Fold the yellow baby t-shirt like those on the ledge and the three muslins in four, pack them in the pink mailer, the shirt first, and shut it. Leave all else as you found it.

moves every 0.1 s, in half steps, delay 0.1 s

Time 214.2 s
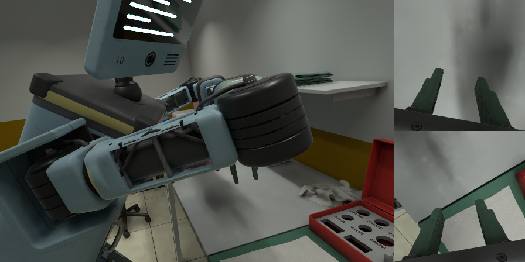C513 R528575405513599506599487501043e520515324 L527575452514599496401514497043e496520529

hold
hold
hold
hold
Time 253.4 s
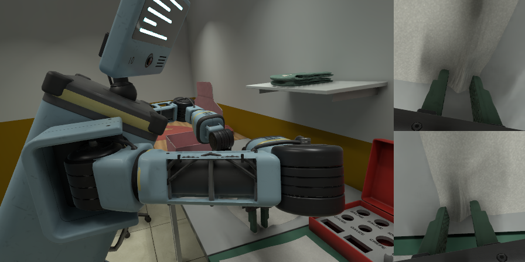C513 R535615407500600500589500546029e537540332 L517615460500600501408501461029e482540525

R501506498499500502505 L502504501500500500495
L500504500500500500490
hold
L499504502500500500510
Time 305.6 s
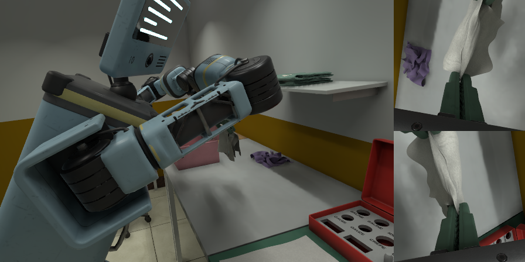C513 R527554461542588521586454521003e528509376 L520554485547588506417547471003e449515545

hold
hold
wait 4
B500501500
B500503500
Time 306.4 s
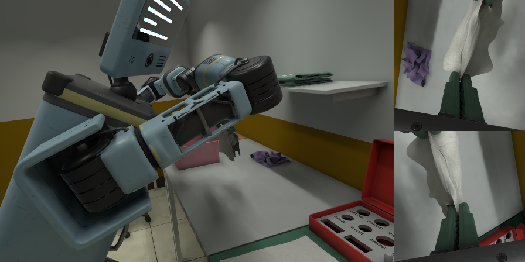C513 R527554461542588521586454521003e528509376 L520554485547588506417547471003e449515545

B500506500
B499510500
B499513500
B499516500
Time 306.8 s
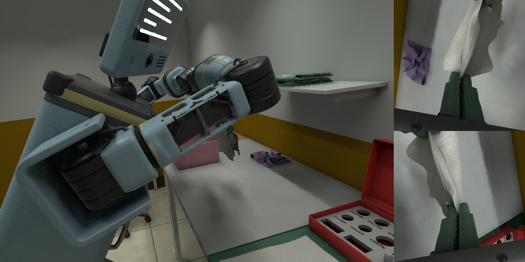C513 R526554463542588522586454521003e528509378 L519554487547588506417547471003e448515547

B499518500
L499500502 B499521500
B499524500
B498527500
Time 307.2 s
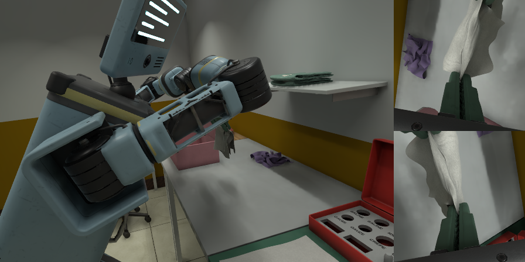C513 R524554470542588522586454521003e525509385 L516554494547588506417547471003e446515554

B498529500
B498531500
B498533500
B498534500
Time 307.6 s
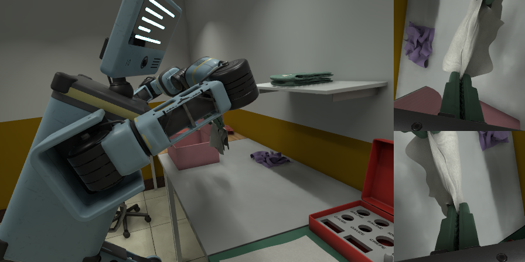C513 R519554482542588522586454521003e521509397 L512554506547588506417547471003e441515566

B498536500
B498537500
B498538500
B498539500
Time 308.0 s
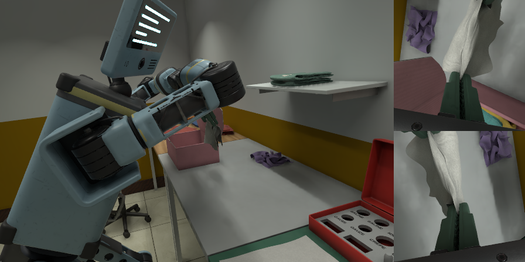C513 R514554497542588522586454521003e515509412 L507554521547588506417547471003e436515580

B498540500
B498540500
B497540500
B497539500
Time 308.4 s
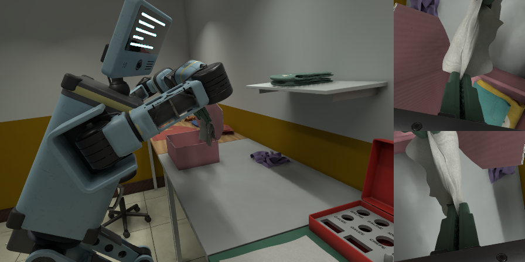C513 R508554513542588521586454521003e510509428 L501554537547588506417547471003e430515597

B498539500
B498538500
B498537500
B498535500
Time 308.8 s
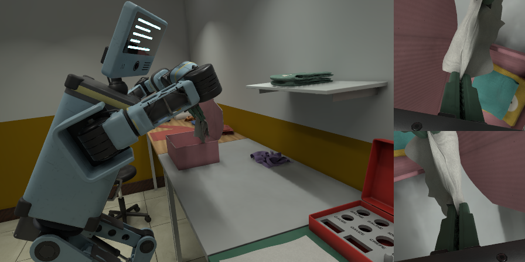C513 R503554529542588521586454521003e504509444 L495554553547588506417547471003e424515612

B498534500
B498532500
B498530500
B498528500
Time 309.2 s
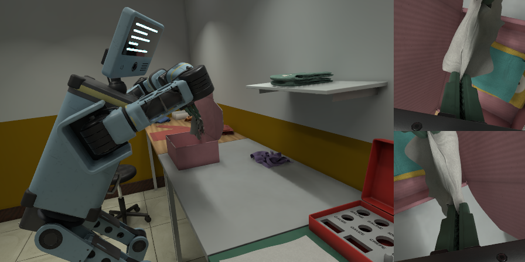C513 R497554543542588521586454521003e499509457 L490554567547588506417547471003e419515626

B499526500
B499524500
B499521500
B499518500
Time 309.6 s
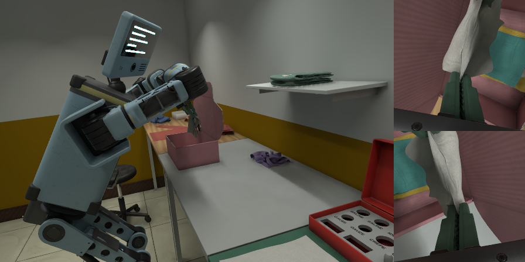C513 R494554554542588521586454521003e495509468 L486554578547588506417547471003e416515637

B499514500
B499511500
B499509500
B500506500
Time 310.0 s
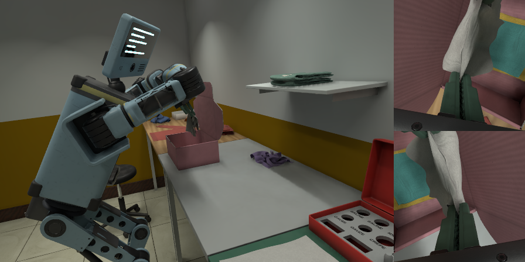C513 R491554560542588521586454521003e493509474 L484554584547588506417547471003e413515643

hold
hold
hold
hold
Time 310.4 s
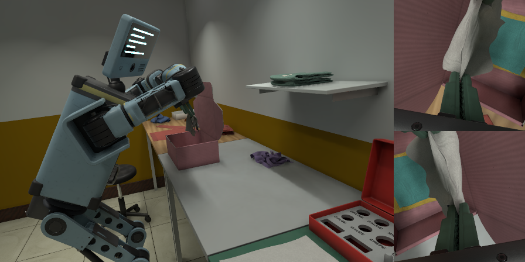C513 R491554561542588521586454521003e492509476 L483554585547588506417547471003e413516645

hold
hold
hold
hold
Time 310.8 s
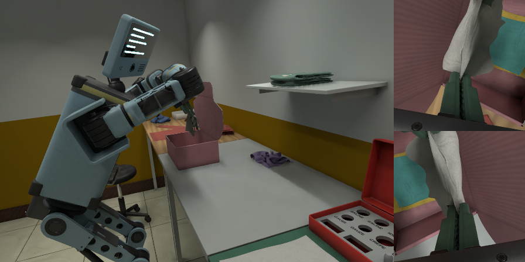C513 R491554561542588521586454521003e492509476 L483554585547588506417547471003e413515645

hold
hold
hold
hold
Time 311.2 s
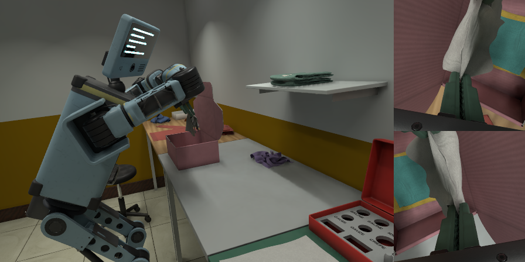C513 R491554561542588521586454521003e492509476 L483554585547588506417547471003e413515645

hold
hold
R506504502501500498500 L506504502501500498500
R512510501501500496500 L512510501501500496500
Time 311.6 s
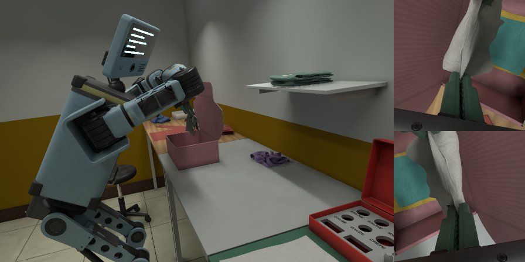C513 R491554561542588522586454521003e492509476 L483554585548588506417547471003e413515645

R516514502502500494500 L516514502501500496500
R518516503502500494500 L515516504502500494500
R518518503502502494500 L517518505502498494500
R518520503502502494500 L518520503502498494500
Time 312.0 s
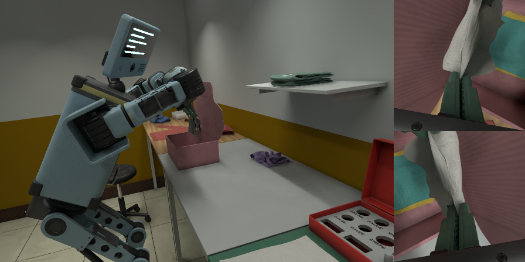C513 R494557562545586522584450520003e493510476 L487557586551586507419550471003e414517645

R518522503502500494500 L520522503502500494500
R518524503502500494500 L517524505502500492500
R518526503502500494500 L517524505502498492500
R515528504502500494500 L515528504502498494500
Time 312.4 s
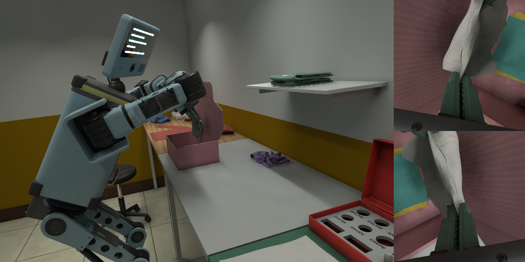C513 R498562562549584523582447519003e494513476 L491562587555583508421555471003e415520645

R515530504502502492500 L515530504502500494500
R515534504502502492500 L515532504502500494500
R513536504502500494500 L513534506502500494500
R512536503501500496500e503512503 L512536503501500496500e502512501
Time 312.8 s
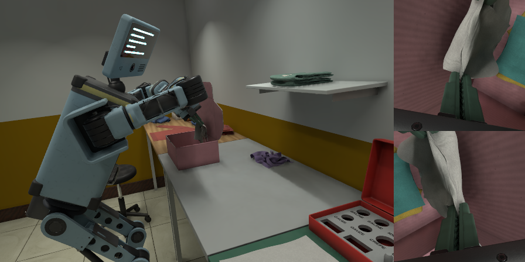C513 R502569563553581524580442517003e495516476 L494569588558581510424558472003e417524645

R508538502 L508538502501500496500
R504538501501500498500 L504538501
R498536499 L498536501
R492530498500500500500 L494530500499500502500
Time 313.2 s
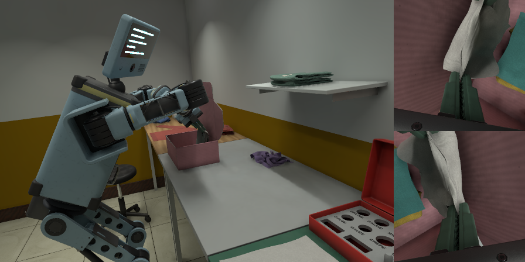C513 R503577564555580525579441517003e495520477 L495577588560580510425560472003e418527645

R483520495498500506500 L483520495498500506500
R475510491495498511500 L475510493497500512500
R472508490494498515500 L471508492496500515500
R469510491495498517500 L469510491495502517500
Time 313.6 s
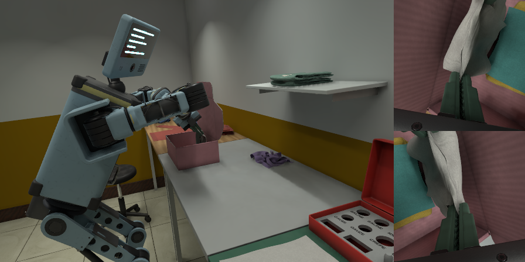C513 R499581563550583523582446519003e496523477 L491581587555583509422555471003e417529646

R467514491495498519500 L469514491495502519500
R467516491494498521500 L469516491495502519500
R469518491495498519500e503508497 L467520491495502519500
R470520489495498519500 L467522491495502519500
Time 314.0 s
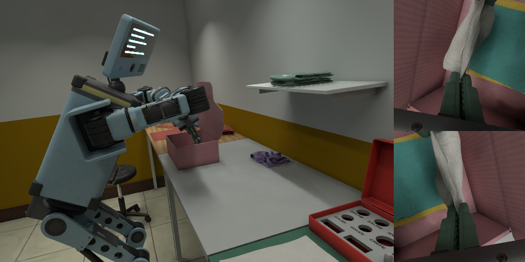C513 R492584561537591520588459522003e497525477 L485584585543590505414543470003e417529646

R470524489495498519500 L469522491495502519500
R471524492495498519500 L471524492495502519500
R473524492495498519500 L473524492495502519500e504500499
R475524493495498519500 L475526493495502519500
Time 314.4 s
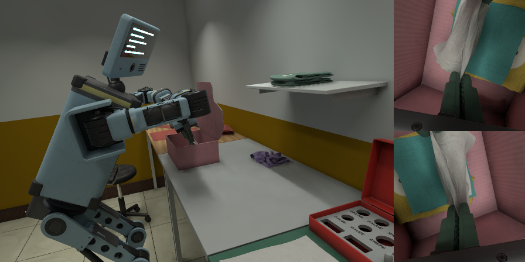C513 R486589559524596517593472525003e497528476 L478589583530595500409529470003e417530646

R477524494496498515500 L477524492495502517500
R479524494496498513500 L479524494496500515500
R481524495494498513500 L481524495496500513500
R483522495497500512500 L483522495497502512500
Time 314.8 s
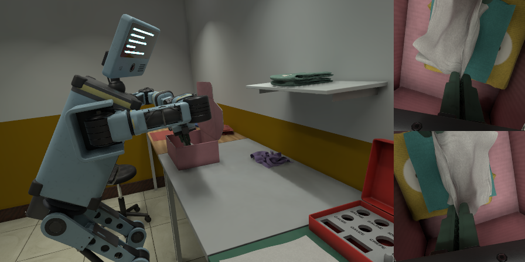C513 R481595557513598514595484527003e498533476 L473595582518598496406516470003e418531646

R487520496497500510500 L487520496498502508500
R489518495 L488518497499500504500
R490516497 L490516497
R492514498 L492514498498500501500
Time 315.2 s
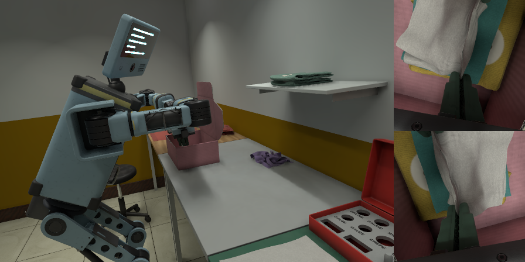C513 R478599556507599512596490527003e498537476 L470599581513599495405511471003e418533646

R494510498 L494510498
R496508499499500502500 L496508499500500500500
R496508499 L496508499
L498506499
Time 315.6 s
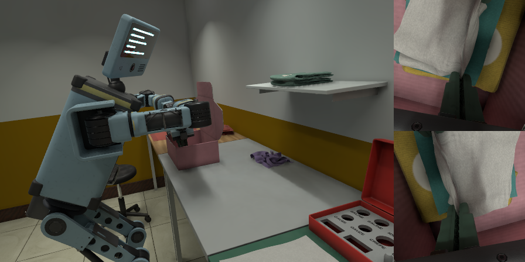C513 R477601556506599512596491527003e498538476 L469601580513599494405511471003e418535646

R498502499
hold
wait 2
R496502499500500500510 L494500498500500500509
R490502497500500500517 L490500497500500500517
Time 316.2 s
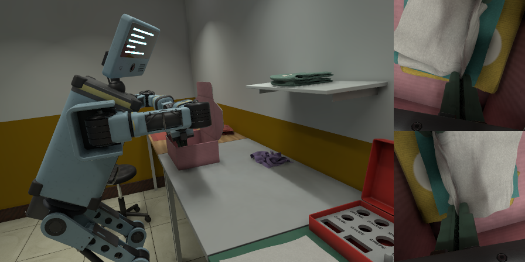C513 R476601556506599512596491527003e498539476 L469602580513599494405511471003e418535646

R488500497e499492502 L490500497
R490498497500500500507 L490500497500500500508
R494498498 L492500498
R496496499 L494498498
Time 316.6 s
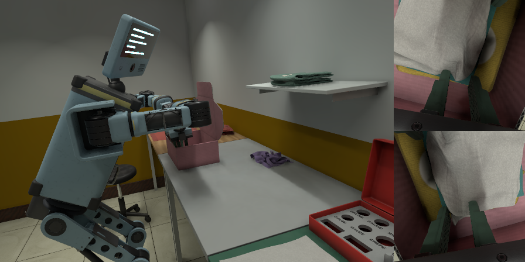C513 R474602555506599512596491527026e498538477 L467602580513599494405511470026e417535646

R496490499 L496490499
R498482499 L498482499
R498476499 L498476501e496482501
R498470499499498502500 L498470501499500502500
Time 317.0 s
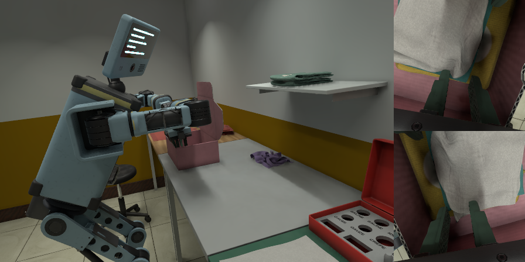C513 R474599555507599512596490527026e498537477 L466600580513599494405511470026e417534647

R497464497 L497464503499500504500
R499460498499500504500 L497460503
R499456498 L498458501499500504500
R501456496499500502505 L498458499499502504505
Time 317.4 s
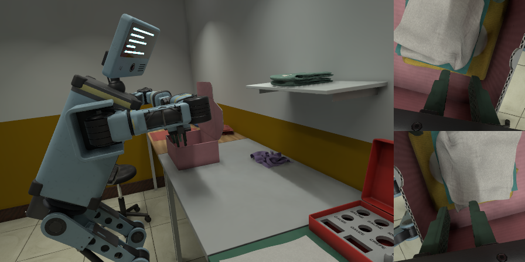C513 R473592555505599512596492527026e498533476 L466592580511599494405509470026e415530647

R506460485498500499500 L503458497502502501500
R512462472497500497507 L505460495505500497507
R521464454498500493500 L511464491505498495500
R530468438498500493504e511472439 L514470487505500495504e518472486
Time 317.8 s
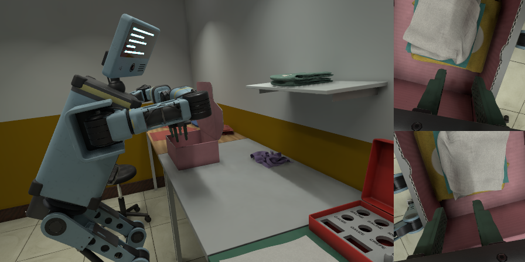C513 R474583552505599511596492527036e498529473 L466583580511599495405509471035e416526646

R535474427499500496500e510476426 L517474484505500497500e523476486
R535478425499500496500 L519478483503500497503e526484482
R531484434499500496500 L517484484503500497500e520486487
R525490447 L513488489
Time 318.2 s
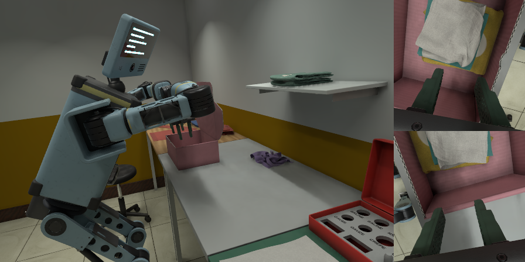C513 R481577537509599510595488527040e501524458 L470577576514599498405513471042e421522643

R515494469499500498500 L508494494
R505498489498500499503
R500500500498500499500
L499500502
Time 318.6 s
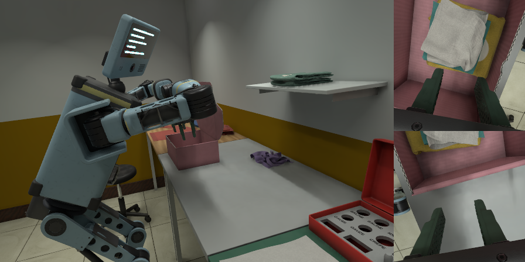C513 R485575529511599510595487528043e501524450 L471576575515599499405514471042e423520641

hold
hold
hold
B500498500
B500495500
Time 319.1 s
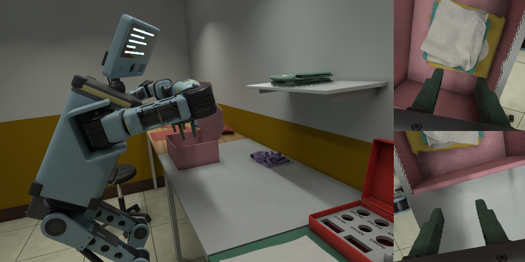C513 R485575530511599509595487528043e501523450 L471575575515599499405514471042e423520641

B500492500
B500489500
B500485500
B500482501
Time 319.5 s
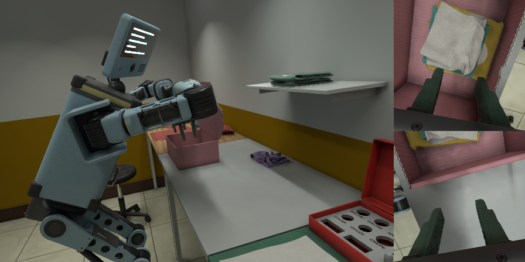C513 R486575527511599509595487528043e502523448 L472576572515599499405514471042e424520638

B500479501
B500476500
B500473500
B500471500
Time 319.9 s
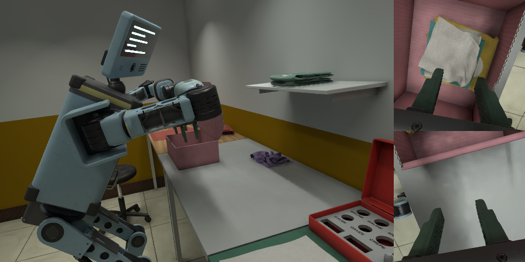C513 R488575518511599509595487528043e504523439 L475576564515599499405514471042e426520630

B500469501
B500467501
B500465501
B500464500
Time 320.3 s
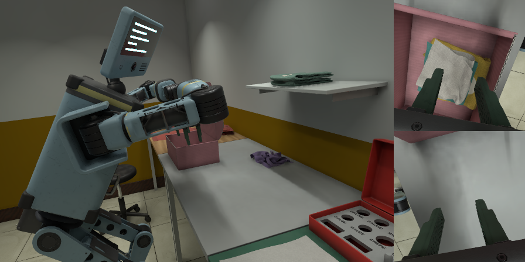C513 R492575506511599509595487528043e508523427 L478576551515599499405514471042e429520617

B500462500
B500461500
B500461501
B500461501
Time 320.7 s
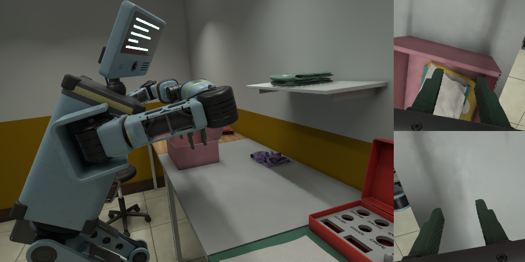C513 R497575490511599509595487528043e513523411 L483576535515599499405514471042e434520602

B500461501
B500461500
B500461500
B500462501
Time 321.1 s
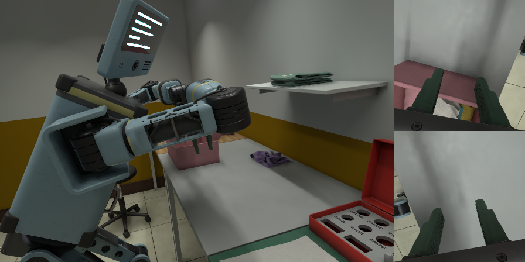C513 R502575474511599509595487528043e518523395 L488576519515599499405514471042e439520586

B500464501
B500465501
B500466500
B500469500
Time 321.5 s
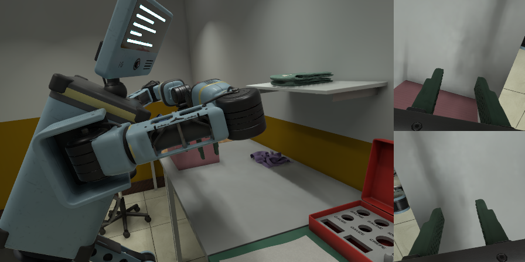C513 R506575459511599509595487528043e523523380 L492576504515599499405514470042e443520570

B500471500
B500473501
B500476501
B500479500
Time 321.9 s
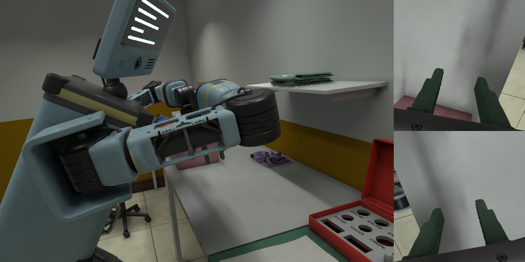C513 R510575447511599509595487528043e527523368 L496576492515599499405514470042e447520558

B500482500
B500485500
B500488500
B500491500
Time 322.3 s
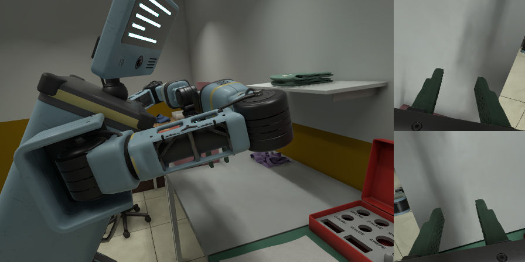C513 R512575439511599509595487529043e529523360 L498575484515599499406514470042e449520550

B500495500
hold
hold
hold
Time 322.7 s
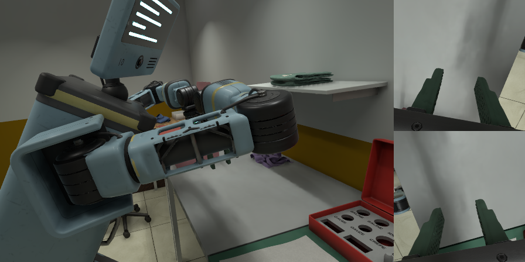C513 R513575437511599509595487528043e530523358 L499575482515599499406514470042e450520548

hold
R501500496 L502500499500500500497
R502502484 L513504497504502501500
R505506468499500502500 L524510496507506504500
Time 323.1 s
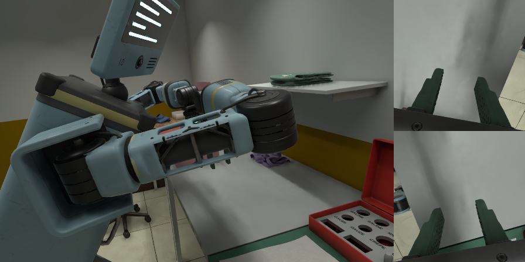C513 R513575437511599509595487528043e530523358 L499575482515599499406514470042e450520548

R508508455 L535512493509508505500
R511508447498500501500 L541514495511510505495
R512508441498500501500 L544516498515510506500
R513510437497500503500 L548520499514510508496
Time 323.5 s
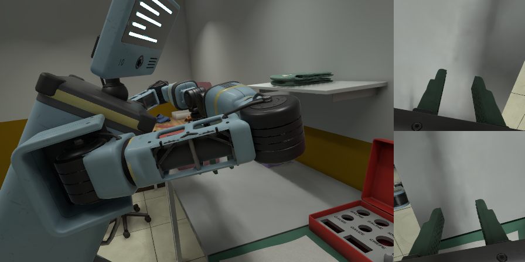C513 R515577428510599508595488529043e530525349 L506578481511599505404512477034e457520543

R512512433497500503500e488506432 L554522500516512509500
R512512433497500503500 L559522504517514507496
R512512433497500503500 L560524506519514507500
R512512433495500503500 L562526509518514509496e544504452
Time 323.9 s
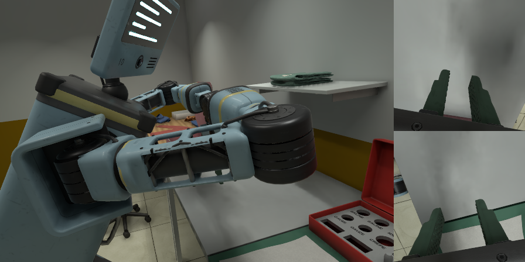C513 R517579414508599507595490529043e527527334 L517583481506599516401508487026e468521535

R512512435 L565528512518516509500e543506450
R511512439497500503500 L568528517518516509496e541512449
R510512443496502505500 L569530519519516505500e539516449
R508512448 L570532524520518503497e534516451
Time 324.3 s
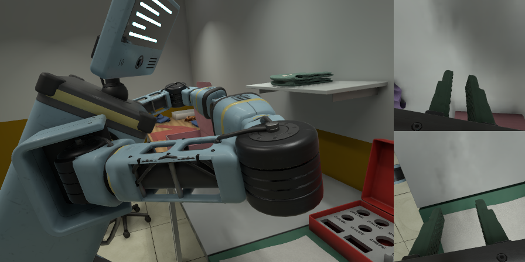C513 R520582400506600504595493529043e523530320 L531589484501596529400502499018e478523524

R508510457495500503500 L572534532517522499500e528516460
R506510464495500503500 L574534541516522496497
R504510472497500503500 L571536549516522496500
R505508476 L567534550516522496497
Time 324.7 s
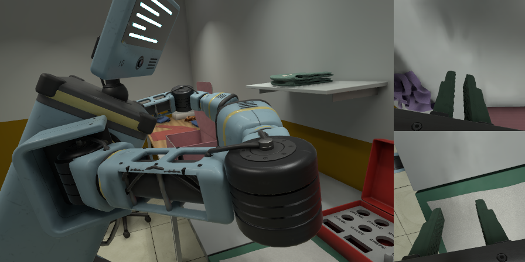C513 R522584390503600501596497529043e518532312 L547596491506591541401500514012e484527515

R504508478499500502500 L561534550514522496500
R503508480499500502500 L557530549514520496500
R503508482499500502500 L548526544512516495500
R502508484 L539524538509514496500
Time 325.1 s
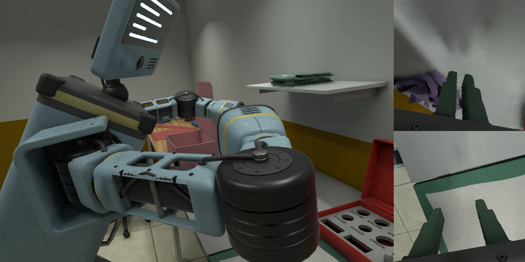C513 R522586385501600501596498529043e516534308 L560603502514586549404499529009e487533510

R501506488499500502500 L532522534507510496500
R500504492e495494495 L527516528505508497503e503510490
R500504494 L522514527503506497503
R499504496499500502500 L518512524503506497496
